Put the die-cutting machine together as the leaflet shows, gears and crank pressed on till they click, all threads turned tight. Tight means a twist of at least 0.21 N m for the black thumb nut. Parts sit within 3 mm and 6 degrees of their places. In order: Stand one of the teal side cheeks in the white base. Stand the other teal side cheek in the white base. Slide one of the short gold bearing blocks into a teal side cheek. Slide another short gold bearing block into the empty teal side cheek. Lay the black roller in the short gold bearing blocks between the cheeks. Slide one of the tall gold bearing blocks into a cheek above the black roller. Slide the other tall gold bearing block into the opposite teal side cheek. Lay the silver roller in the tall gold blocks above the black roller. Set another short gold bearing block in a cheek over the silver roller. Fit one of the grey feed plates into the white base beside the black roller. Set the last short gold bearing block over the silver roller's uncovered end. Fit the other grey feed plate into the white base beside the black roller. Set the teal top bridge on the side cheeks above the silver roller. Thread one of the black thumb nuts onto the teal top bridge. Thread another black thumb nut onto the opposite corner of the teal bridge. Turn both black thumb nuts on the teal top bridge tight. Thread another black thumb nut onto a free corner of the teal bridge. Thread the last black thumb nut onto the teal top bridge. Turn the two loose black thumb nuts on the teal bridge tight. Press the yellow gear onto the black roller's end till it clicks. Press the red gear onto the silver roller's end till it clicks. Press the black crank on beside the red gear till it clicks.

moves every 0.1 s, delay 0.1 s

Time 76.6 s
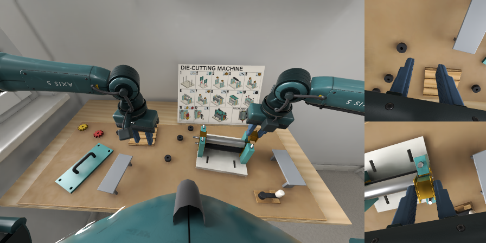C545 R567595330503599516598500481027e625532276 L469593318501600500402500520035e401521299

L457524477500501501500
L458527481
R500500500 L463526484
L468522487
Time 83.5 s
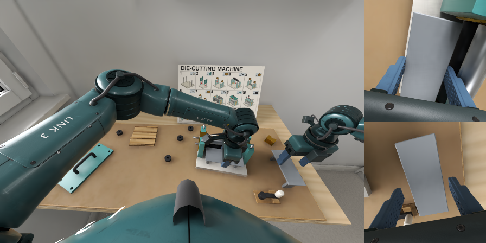C545 R601615312500600500600500495074e636539248 L543617319501599511518489598057e471540312

R500513500 L500505500
R500506500
L500501499
hold
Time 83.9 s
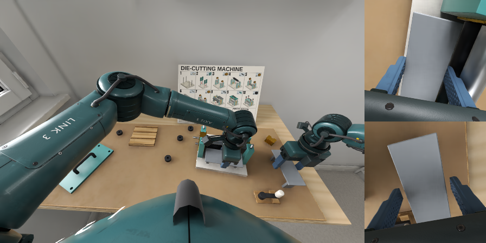C545 R602621312500600500600500495074e636540250 L543618319502599511519489598057e471541312

hold
R500500500500500500460 L500501499499500500510
R500500500500500500460 L500501499499500500505
R500500500500500500460
R500500500500500500460
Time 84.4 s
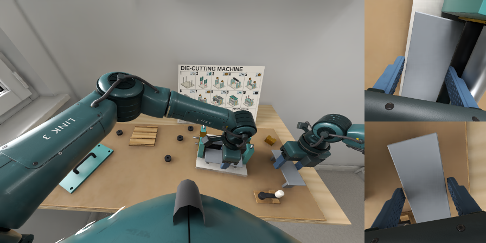C545 R601620312500600500600500495061e636540250 L543619319502599510519490598062e471541312

R500500500500500500490
R500500500500500500490
R500500500500500500490
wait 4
R500500500500500500516 L500485499
L497471496
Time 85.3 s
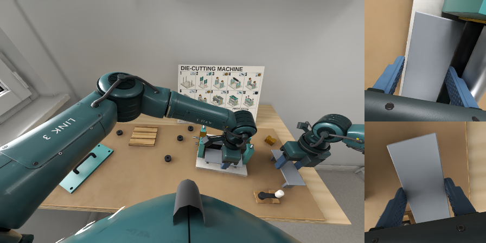C545 R601620312500600500600500495057e636540250 L543619319502599510519490598062e471541312

L484473486
L470483476e474478506
L459492476e466481506
R500497500e501497500 L452498481e458489506
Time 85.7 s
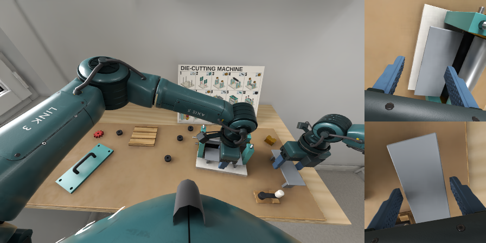C545 R601620312500600500600500495073e636540250 L536608313502599510519490598062e464532314

R500485502 L449500496500500500500
R500475504501503500500 L448501510
R500479506502517498500 L449502520
R501488510504530496500 L450502524
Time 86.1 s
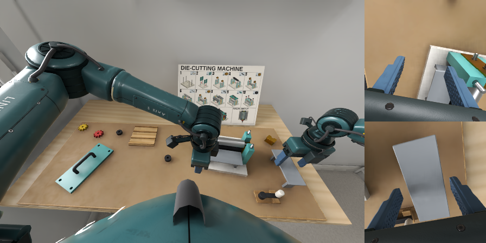C545 R601614313500600501600500494073e636538249 L514607310502599511519489598062e443528315

R501493512505536495500 L449503521500500501500
R501494512506537496500 L448505515
R500494513508536497500 L453506508e457497485
R500495513509537498500 L459506503
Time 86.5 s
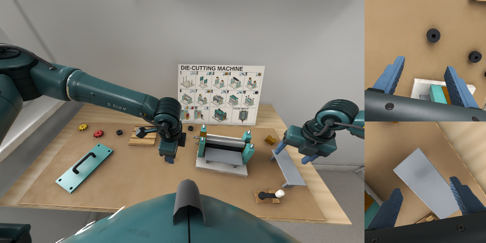C545 R602610317508599506584497446073e636538251 L492608319502599511519489598062e421528311

R501497514509537499500 L476504501
R501498514510536499500e498498511
R502498514511537499500e497497511 L500500500
R501498514512536500500e497499511
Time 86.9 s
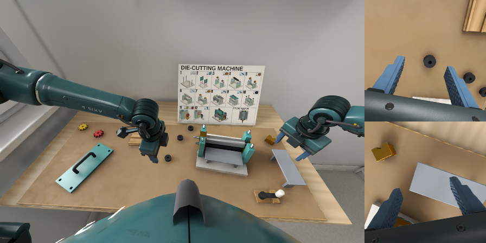C545 R602608324517598514543506410073e635538255 L481610320502599511519489598062e411527307

R500498514512535501500e497500510
R500498514513536502500
R501499514514536503500
R501500514515534503500
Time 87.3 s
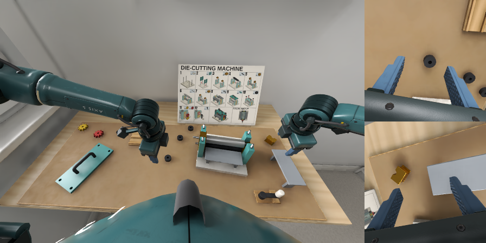C545 R602607330525594521489524404073e633538260 L481610320502599511519489598062e411527307

R500500514515534504500
R500501514516534504500
R501503513517534505500
R501503513518533506500
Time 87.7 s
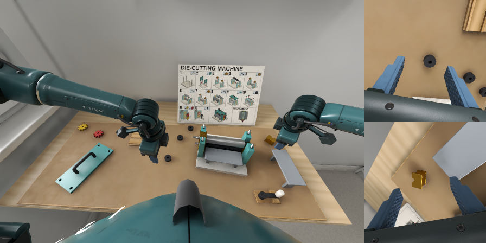C545 R602607336533590528443542430073e631540264 L481610320502599511519489598062e411527307

R501505512518533506500e496504509
R500507511519533506500e494504512
R500508509519531507500
R501510507520530508500
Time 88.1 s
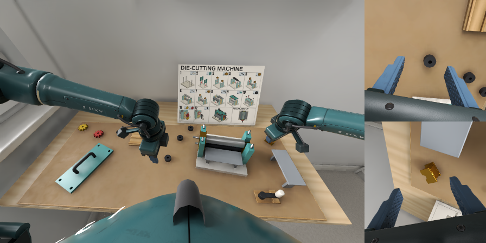C545 R603609341541585534415549480073e629542269 L481610320502599511519489598062e411527307

R501511506521530508500
R501511504522530509500
R501511504522529510500
R501511504523529510500
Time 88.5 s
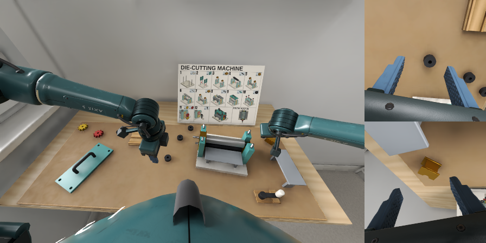C545 R603614344548578540413535534073e627547271 L481610320502599511519489598062e411527307

R501511504523528510500
R501511503522525510500
R501506502514515507500
R500502501
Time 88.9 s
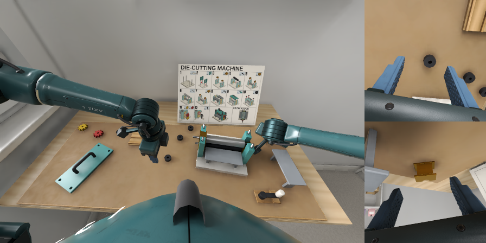C545 R603619346554571545433504574073e626553272 L481610320502599511519489598062e411527307

R500500500501501500500
hold
hold
R506508504500500500479
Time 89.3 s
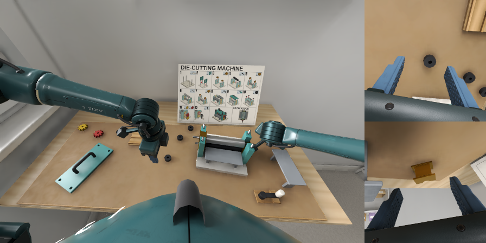C545 R604619346555570546437499577073e625554272 L481610320502599511519489598062e411527307

R511516509500501500500
R512517510
R509512509
R505506504
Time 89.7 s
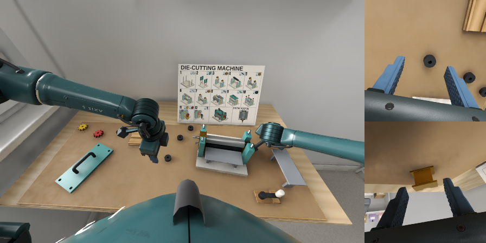C545 R607624349555570545437499578052e624556273 L481610320502599511519489598062e411527307

R501502501
R500500500
hold
R500500500500500500460
R500500500500500500460
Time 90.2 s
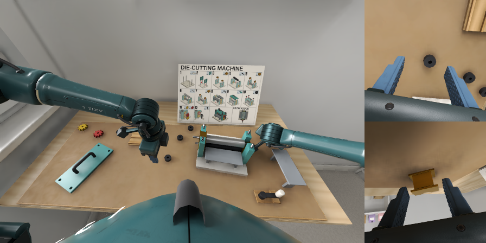C545 R609626350555570545437499578052e624557273 L481610320502599511519489598062e411527307

R500500500500500500460
R500500500500500500460
hold
hold
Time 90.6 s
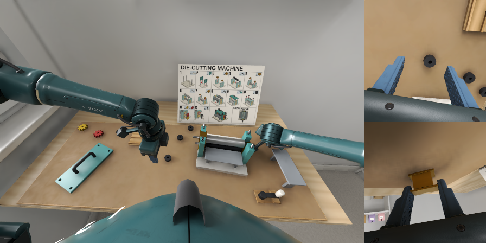C545 R609626350555570545437499578038e624557273 L481610320502599511519489598062e411527307

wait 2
R499494500499501506500e504491497
R498488499499502512500
R498488499499504517500
R498492498498505521500
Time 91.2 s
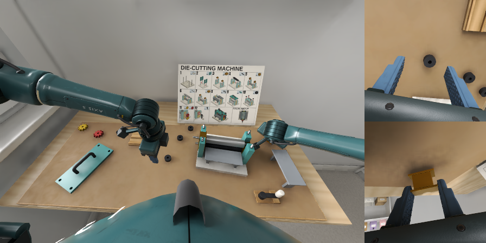C545 R608624350549575544439494579037e626554272 L481610320502599511519489598062e411527307

R499494498497506523500
R500495497497507523500
R501496496496507523500
R501497495495506523500
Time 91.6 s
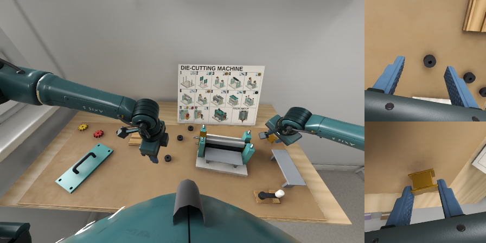C545 R608621349525589537451478585037e630550265 L481610320502599511519489598062e411527307

R501498495495506522500
R502499495494507522500
R502500495493508522500
R502501495493507522500
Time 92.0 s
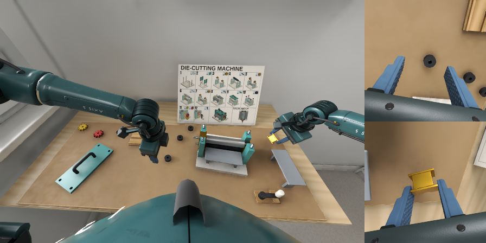C545 R608621346496596529469471591037e632549261 L481610320502599511519489598062e411527307

R502502495492507522500
R501502496491507522500
R500502496490507521500
R500503496490506521500
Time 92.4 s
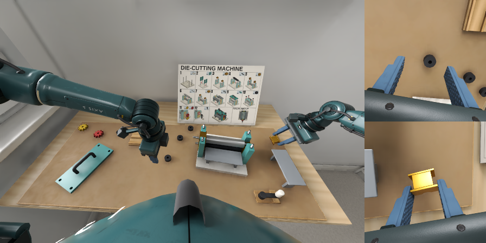C545 R609622344466592519489476596037e631551261 L481610320502599511519489598062e411527307

R500503497490506521500
R500504497489506520500
R500508497489505518500
R500510498491503515500
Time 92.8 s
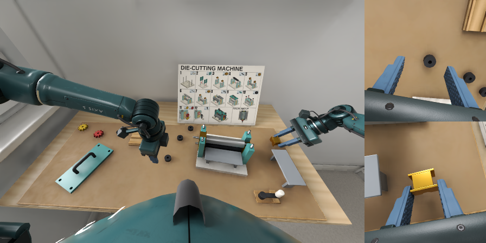C545 R609623343440579510504490599037e628556267 L481610320502599511519489598062e411527307

R500506499495502508500
hold
R501500499
hold
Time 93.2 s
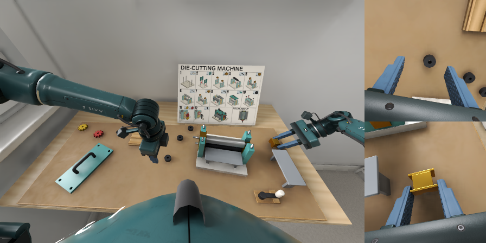C545 R609626342429571506508500600037e623561272 L481610320502599511519489598062e411527307

hold
hold
R500505500
R500510500499500500500
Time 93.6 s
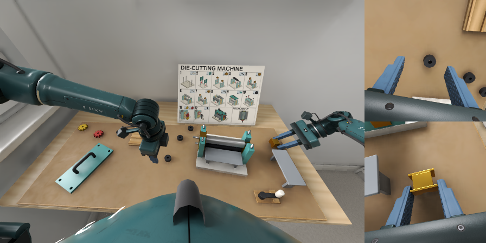C545 R609626342430571506508500600037e623561272 L481610320502599511519489598062e411527307

R500508500
R500502500
hold
hold
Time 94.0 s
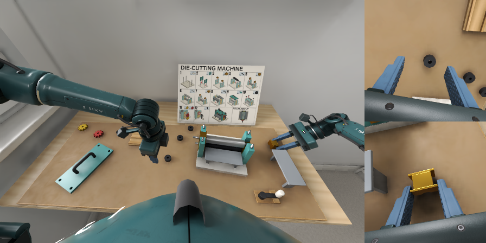C545 R609629342430571505508501600037e622563274 L481610320502599511519489598062e411527307

R500500500500500500513 L485501500499493500468
L468501500498485499500
L456502499498479498500
L449502499498475498500
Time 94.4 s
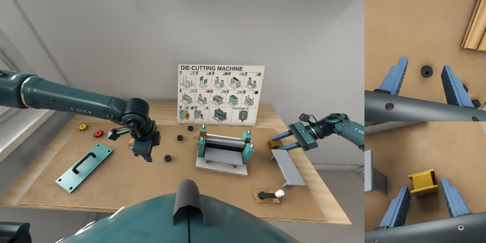C545 R609629342430571505508501600050e622563274 L472610320501600509503491600048e405528304

L447502499498474499500
R502498500 L446502498498474499500e463502462
R509491500 L446503498498474499500e466502460
R517483499501500499500 L446502499498474499500
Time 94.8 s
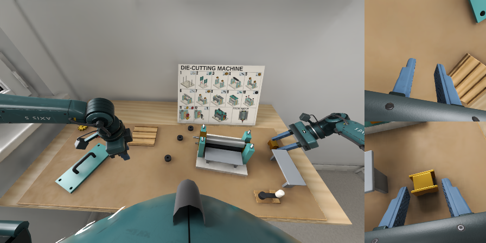C545 R610628342430571505508501600050e622562274 L449611320501600506464494593030e387530288

R515480499504496496500 L446502499497474500500
R508482499508491493500 L446502498497474500500
R501489500512485490500 L446502498498474500500
R497495499515480487500 L447502498498474500500
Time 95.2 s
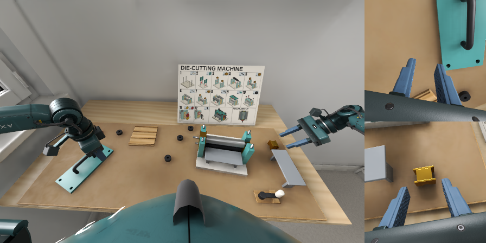C545 R615621342435576505499492600050e624558272 L425612319500600502430499572030e375533270

R494498500515478485500 L452502499498476500500
R494499500514477485500 L459502499499480501500
R494500500512477486500 L477501499499489501500
R495499501512476486500e503491498
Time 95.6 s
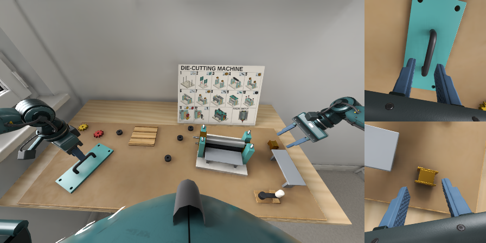C545 R613620342452588503462475589050e628554268 L406613319500600500411500545030e370536257

R495499501510476486500e502492500 L500500500
R495499500509475486500e502492499
R495499500508474487500e501494500 L500500500
R495498500506474486500e499496503
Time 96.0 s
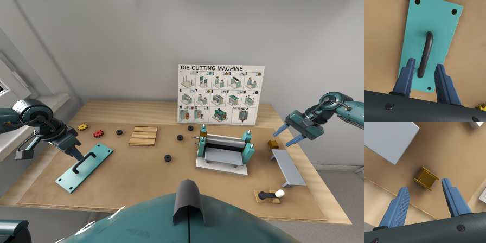C545 R611619342471596502426476563050e629550267 L405613319500600500410500544030e370536256

R494498500504474486500
R494498500504473487500
R495498500502473487500
R496498500501475487500
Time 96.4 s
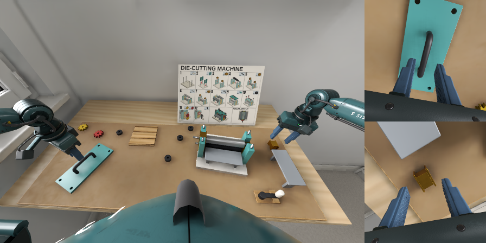C545 R608618342491600501404491526050e629549269 L405613319500600500410500544030e370537257

R497498501500485492500
hold
hold
hold
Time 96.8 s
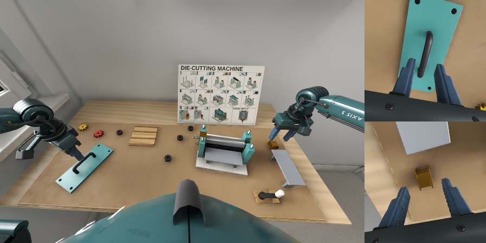C545 R607617342501600500400501508050e627548271 L405613319500600500410500545030e370537257

R501512500500499501489 L501508501
R502522501501498500500 L501516502501501499500
R502523501 L501520502
R500518500500500500500 L501521501
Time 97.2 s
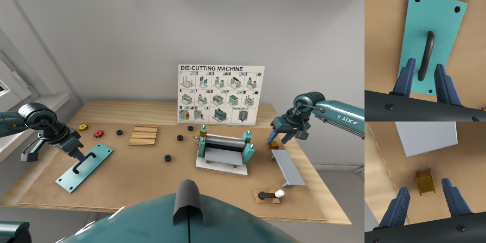C545 R608624342501600500400500506050e627550271 L405618320501600500411500545030e370537258

R500510500 L500518500
R500503500 L500512500
L500506500
hold
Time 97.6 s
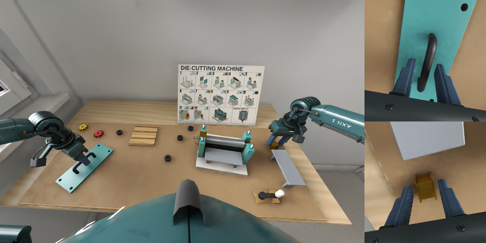C545 R608627342500600500400500506039e626552272 L406624320501600500411501545030e371538261

hold
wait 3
R500500500500500500461 L500500500500500500470
hold
hold
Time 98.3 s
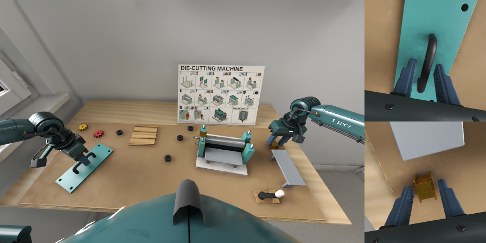C545 R608627342500600500400500506035e626552272 L406625320501600501411500545024e371538261

hold
hold
hold
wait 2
R498487499
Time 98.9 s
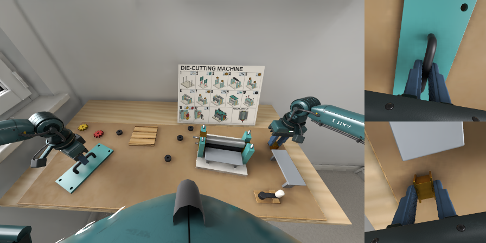C545 R608627342500600500400500506027e626552272 L406625320501600501411500545012e371538261

R495473498500501500500
R491462497
R487455497500502500500
R486452496
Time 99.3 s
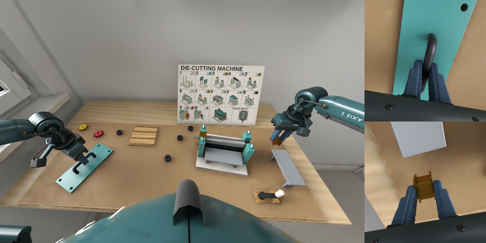C545 R605615341500600500400500507027e628549270 L406625320501600501411500545012e371538261

R485453495500502500500
R483456494499502500500
R479457494499502500500e499485504
R471465492500502500500
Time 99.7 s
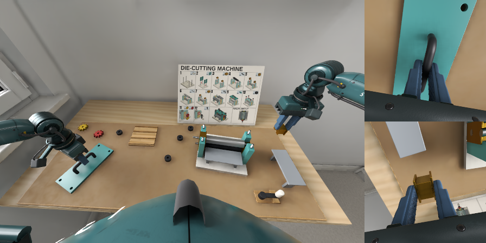C545 R598594339501600500401500511027e628543270 L406625320501600501411500545012e371538261

R463473489500502500500
R458485487499502501500
R455495487499502501500
R456507486500502500500
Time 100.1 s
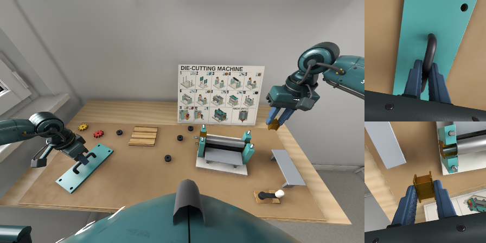C545 R581584335500600500401500514027e627539274 L406625320501600501411500545012e371538261

R461516488500502500500
R477526493500502501500
R492531498
R500520500500501500500
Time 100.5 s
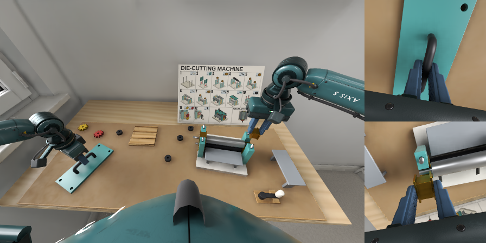C545 R567593330500600500401500517027e623542279 L406625320501600501411500545012e371538261

R501506500
R500500500500500500500
hold
R500500500
R500503500
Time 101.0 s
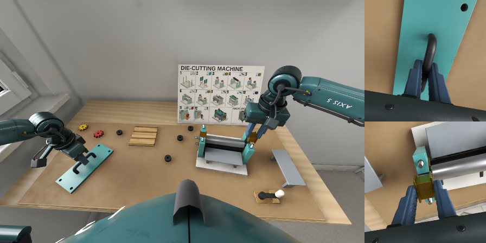C545 R567597330500600500402500518027e623544279 L406625320501600501411500545012e371538261

R500505499499499500500
R500505499
R500503500
R500503501
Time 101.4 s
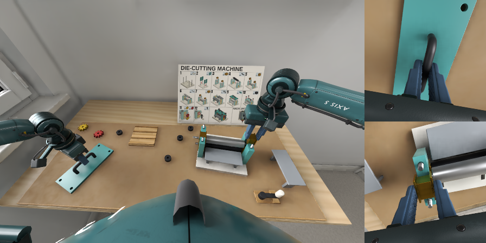C545 R567599330500600499401500517027e623545279 L406625320501600501411500545012e371538261

R500504500e501499499
Re501498499
hold
hold
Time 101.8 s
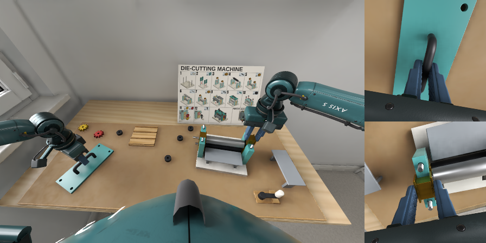C545 R567600330500600499401500517027e623545279 L406625320501600501411500545012e371538261

R500510500
R500518500
R500514500
hold
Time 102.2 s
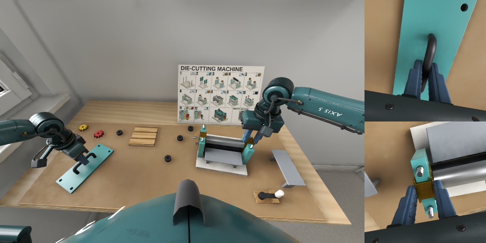C545 R567605330500600499401500517027e622547279 L406625320501600501411500545012e371538261

hold
R500500500500500501510
R500500500500500500508
R500500499500500500500
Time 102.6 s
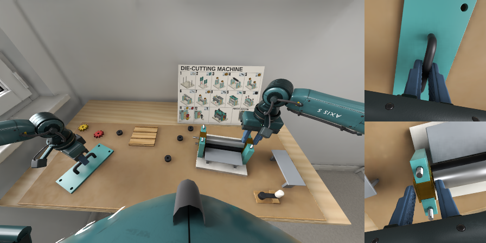C545 R567606330499600500401500517036e622547279 L406625320501600501411500545012e371538261

hold
R500500500
hold
R500498500500499500500
R501489500500496500500
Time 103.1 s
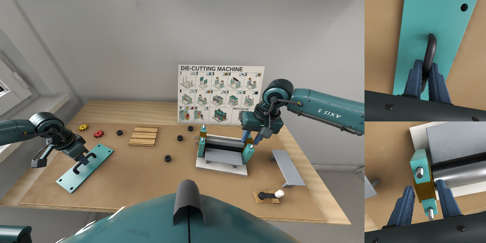C545 R567606330500600500401500516035e623547279 L406625320501600501411500545012e371538261

R502480499500490500500
R504478498500478500500
R506481497500468500500
R509483495501464500500
